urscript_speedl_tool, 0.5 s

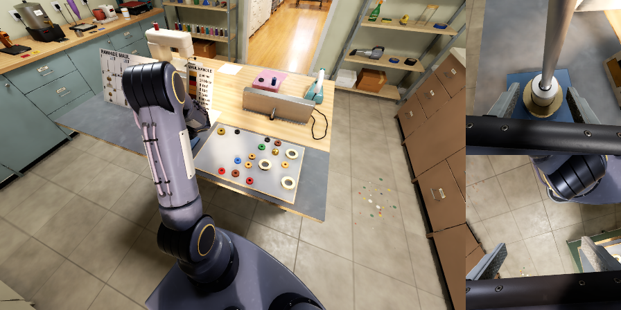R 348 303 -66, 0 100 0, -82 0 57, 110. L -254 580 589, -59 71 39, 55 1 83, 69. Camera 653, 0 78 62, 100 0 0

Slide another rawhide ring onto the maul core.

speedl(in_tool([0.000, 0.000, 0.000, 0.00, 0.00, 0.00]), a=5) # right
rq_move(0) # right
speedl(in_tool([-0.114, 0.026, -0.123, -0.07, 0.00, 0.07]), a=5) # left
rq_move(96) # left
